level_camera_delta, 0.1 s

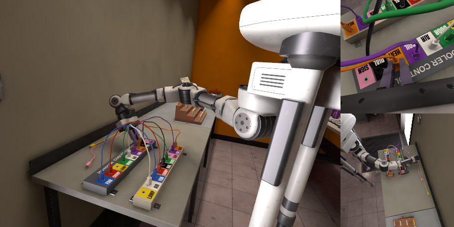R -132 385 814, 54 76 -36, -55 -1 -83, 12. Base. Camera 449, 2 27 96, 100 -8 0

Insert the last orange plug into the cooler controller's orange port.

R501503499500500500490 B500500500
